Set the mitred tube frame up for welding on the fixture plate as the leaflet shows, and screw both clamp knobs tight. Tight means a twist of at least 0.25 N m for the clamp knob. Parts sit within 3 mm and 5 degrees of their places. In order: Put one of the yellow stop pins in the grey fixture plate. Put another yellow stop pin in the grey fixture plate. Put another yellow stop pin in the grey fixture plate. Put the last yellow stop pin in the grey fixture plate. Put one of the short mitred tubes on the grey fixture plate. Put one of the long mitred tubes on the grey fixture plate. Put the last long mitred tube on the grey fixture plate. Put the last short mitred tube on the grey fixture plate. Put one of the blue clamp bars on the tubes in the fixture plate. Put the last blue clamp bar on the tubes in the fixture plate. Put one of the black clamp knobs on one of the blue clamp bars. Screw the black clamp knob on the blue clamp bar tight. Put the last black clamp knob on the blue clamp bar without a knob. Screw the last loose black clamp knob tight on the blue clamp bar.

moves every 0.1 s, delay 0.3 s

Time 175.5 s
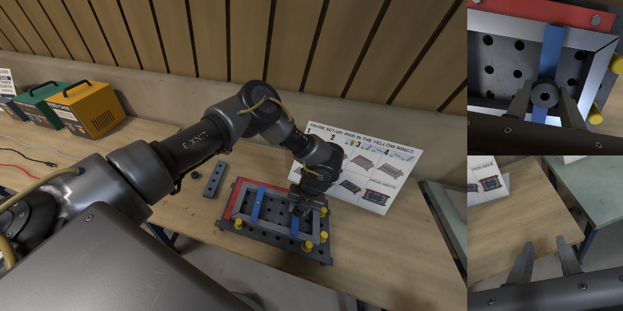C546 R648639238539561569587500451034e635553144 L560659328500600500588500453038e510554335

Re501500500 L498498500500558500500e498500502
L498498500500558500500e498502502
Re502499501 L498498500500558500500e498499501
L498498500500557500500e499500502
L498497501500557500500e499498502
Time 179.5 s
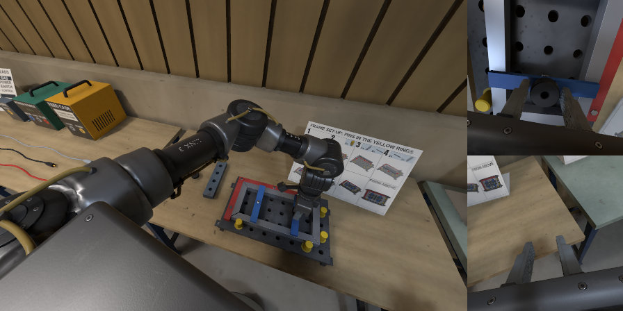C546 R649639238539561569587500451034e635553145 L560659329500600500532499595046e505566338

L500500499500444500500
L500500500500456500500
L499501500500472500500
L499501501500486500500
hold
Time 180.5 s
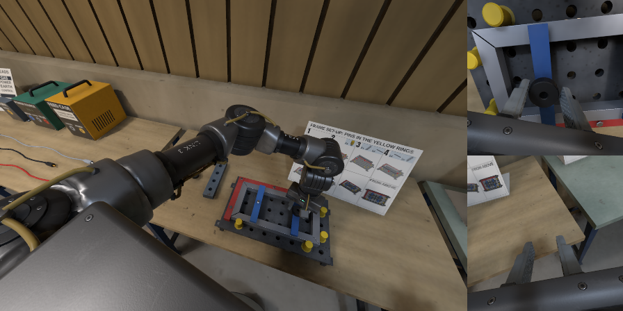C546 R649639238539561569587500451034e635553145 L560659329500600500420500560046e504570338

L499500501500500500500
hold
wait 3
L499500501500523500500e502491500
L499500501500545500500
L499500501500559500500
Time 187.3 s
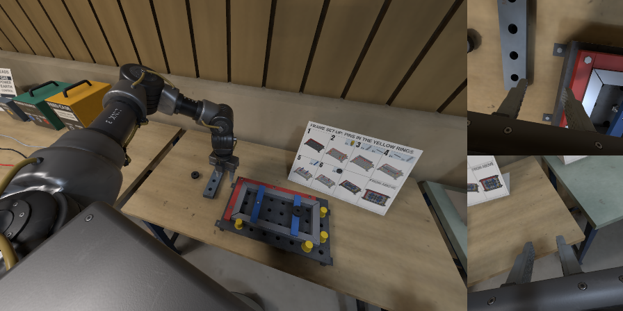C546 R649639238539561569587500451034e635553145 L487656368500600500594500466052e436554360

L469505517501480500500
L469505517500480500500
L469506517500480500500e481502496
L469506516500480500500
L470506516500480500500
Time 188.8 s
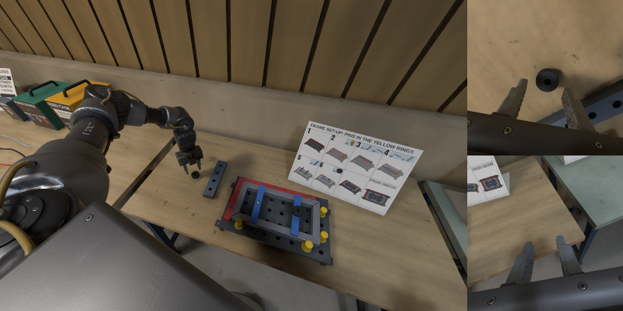C546 R649639238539561569587500451034e635553144 L450670388500600500588500547052e414564354

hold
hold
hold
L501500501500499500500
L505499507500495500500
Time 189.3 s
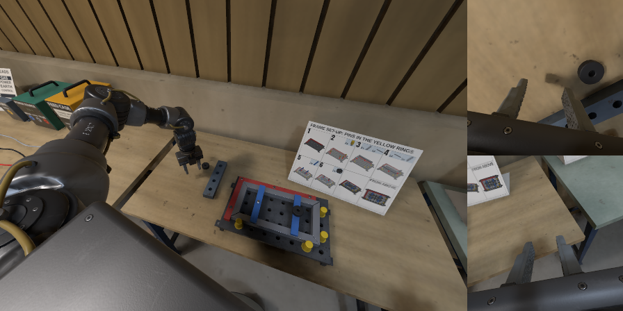C546 R649639238539561569587500451034e635553144 L450670388500600500588500547052e414564354

L511499514500490500500
L517498522500486500500
L521498526500483500500
L523499528500481500500
L522500528500481500500
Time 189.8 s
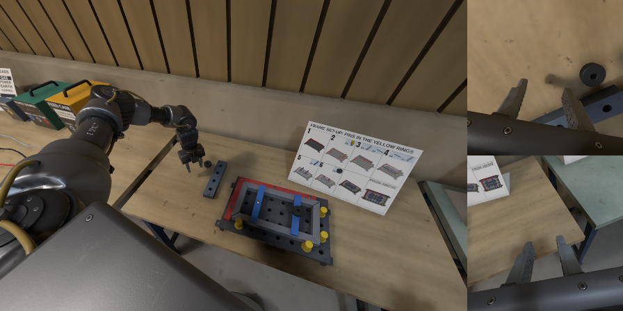C546 R649639238539561569587500451034e635553145 L453670392500600500584500555052e417565355

L519501525500484500500
L515502519500488500500
L509503510501493500500
L503501504501497500500
hold
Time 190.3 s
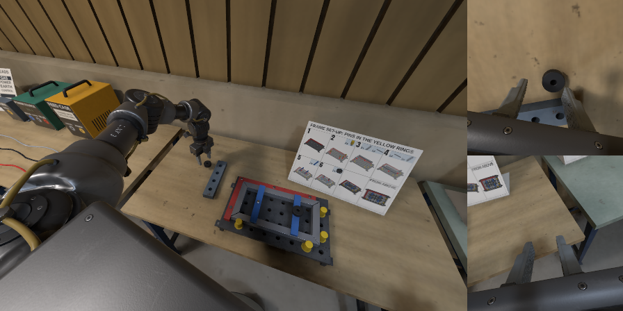C546 R649639238539561569587500451034e635553144 L462670405500600499564500577052e435569358

hold
hold
hold
hold
L500501501
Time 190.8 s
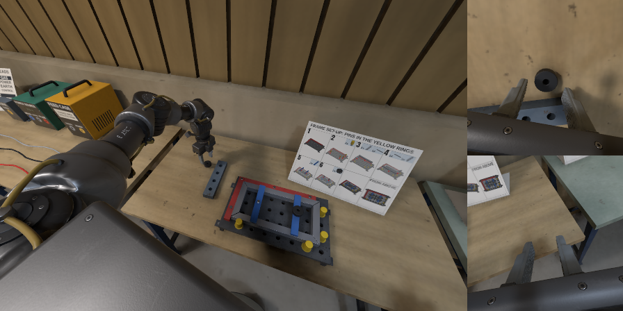C546 R649639238539561569587500451034e635553145 L464670407500600500561500580052e440571359

hold
L500501500
hold
hold
L501508500
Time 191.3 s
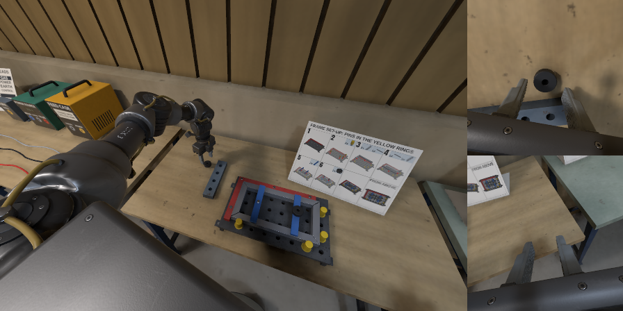C546 R649639238539561569587500451034e635553144 L464671407500600500561500579052e440571359

L501516500
L501521499
L501519500
L500518500
L500516500
L499510500
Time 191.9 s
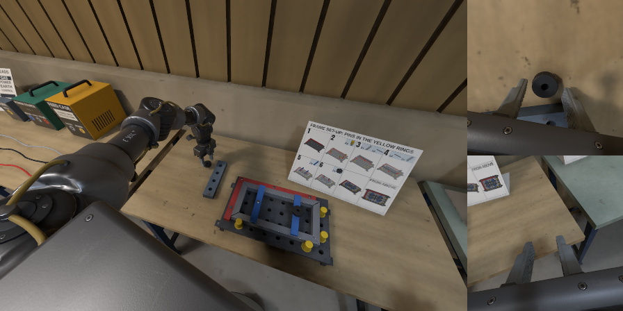C546 R649639238539561569587500451034e635553144 L464678407500600500561500580052e444576357

L500504500
L500500500
hold
hold
hold
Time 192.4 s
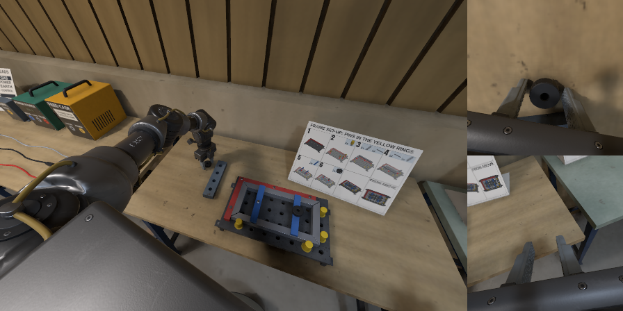C546 R649639238539561569587500451034e635553144 L464682407500600500561500579052e446580357

L500500500500500500460
L500500500500500500460
L500500500500500500460
L500500500500500500461
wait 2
L500486500
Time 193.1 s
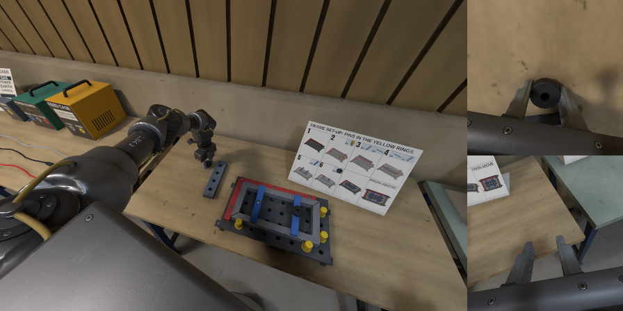C546 R649639238539561569587500451034e635553144 L465682407500600500561500579038e446580357

L500472500
L502457498500499500500e478464507
L504454494499498500500
L509452489499496500500
L515456482499493500500
L523462474500490500500
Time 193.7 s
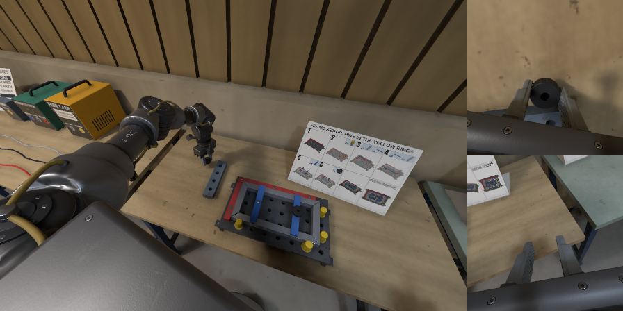C546 R649639238539561569587500451034e635553144 L465673407500600500560500580038e441572358

L529471466500488500500
L534482461499486500500
L538490458499484500500e510491502
L539497457499484500500e516491502
L540499456499484500500
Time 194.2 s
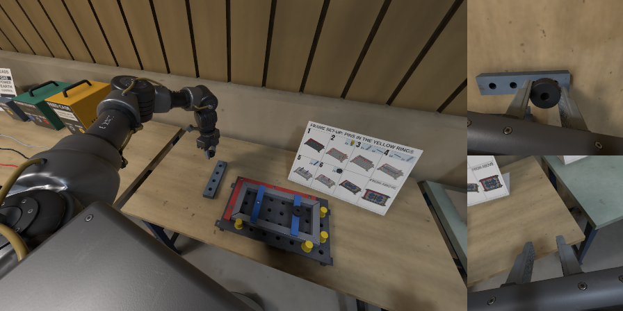C546 R649639238539561569587500451034e635553145 L474653397500600501549499587038e432559359

L539501455499484500500
L540499456500484500500e528497501
L539500455500483500500e533497501
L539499456499483500500e536499500
Re500500501 L540500456499483500500e539497498
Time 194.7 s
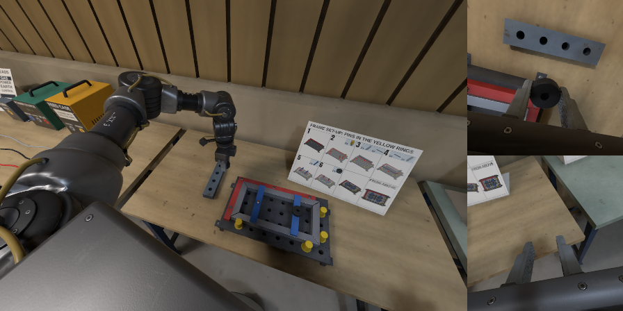C546 R649639238539561569587500451034e635553145 L494650373500600500521500598038e442558360

L539501457500484500500e542498496
L538503457500484500500e543503494
L534507459499485500500e540511492
Re500500500 L527512469499488499500e530512493
L518515481500492499500e521513494
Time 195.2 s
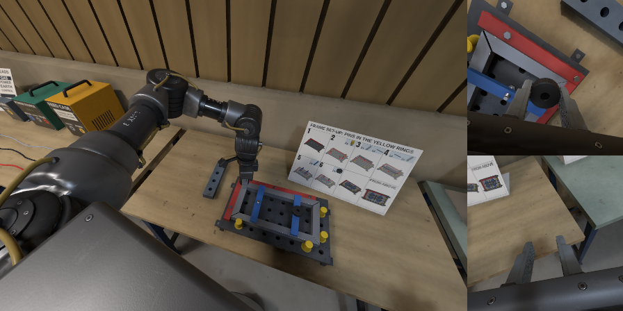C546 R649639238539561569587500451034e635553145 L512650354500600500496499600038e458556359

L508512491
hold
L499501499
hold
L500500500
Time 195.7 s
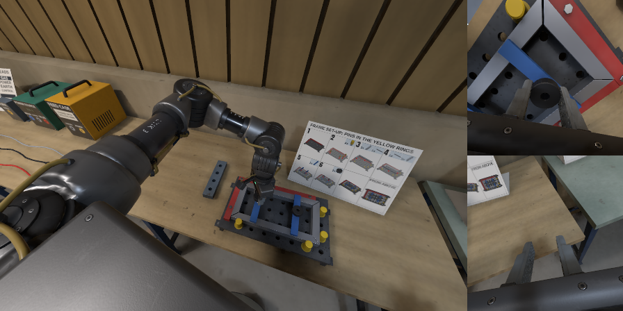C546 R648639238539561569587500451034e635553145 L524655340500600500478500598038e471562356

L500500501
L500502500
L500504500
L500506500
L500506500
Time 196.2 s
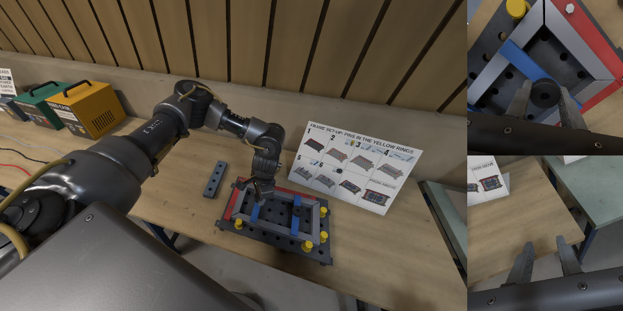C546 R649639238539561569587500451034e635553145 L524656340500600500478500598038e471562356

L500506500
L500504500
L500503500
hold
hold
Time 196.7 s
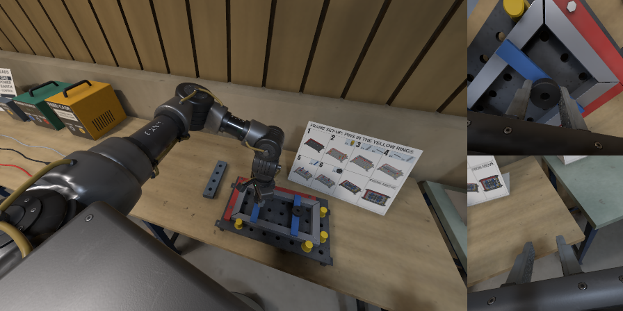C546 R649639238539561569587500451034e635553145 L524659340500600500478500598038e472564356

hold
L500502500500521500500
L500502500500543500500
L500502500500556500500
L500501500500557500500e507489499
